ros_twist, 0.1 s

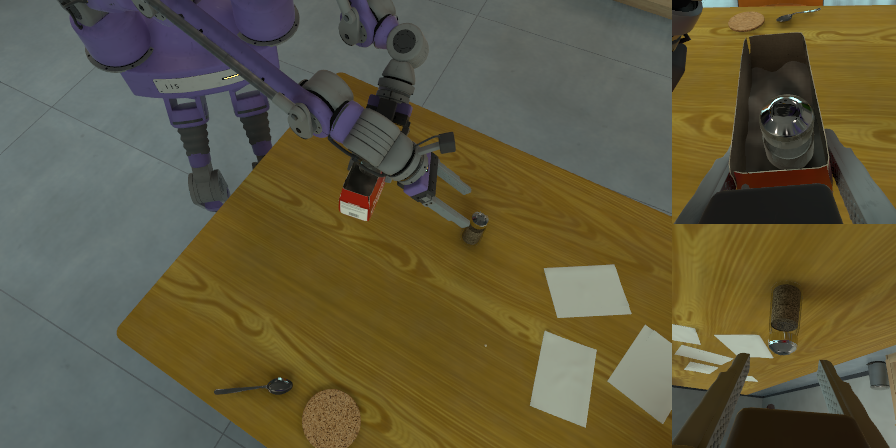R 562 452 867, 29 69 -67, -92 38 0, 60. L 444 308 860, 66 -45 -60, -56 -83 0, 65. Camera 942 143 1608, -47 9 -88, 22 98 -2

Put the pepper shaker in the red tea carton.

right_twist: {linear: {x: 0.000, y: 0.000, z: 0.000}, angular: {x: 0.00, y: 0.00, z: 0.00}}
right_gripper: {position: 0.060}
left_twist: {linear: {x: 0.000, y: 0.000, z: 0.000}, angular: {x: 0.00, y: 0.00, z: 0.00}}
left_gripper: {position: 0.059}
